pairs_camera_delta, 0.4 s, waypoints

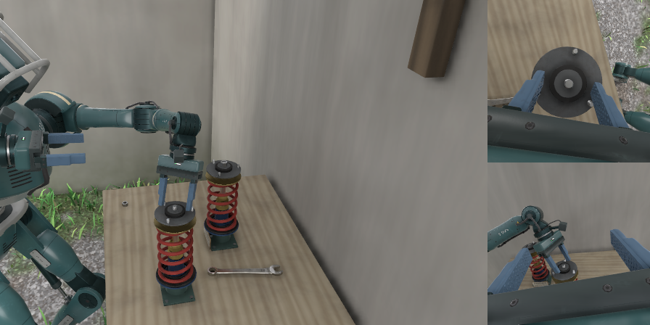R -357 -32 1003, 94 -5 34, 33 39 -86, 110. L -179 107 1216, -15 98 9, -97 -16 18, 65. Base. Camera 1005, 6 -87 -49

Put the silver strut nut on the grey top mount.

R: position x=+0 y=+0 z=+0 | L: position x=+25 y=-76 z=+3 rotation rx=+0.2 ry=-11.9 rz=-6.6 | base forward=+0 left=+0 turn_left=+0.0
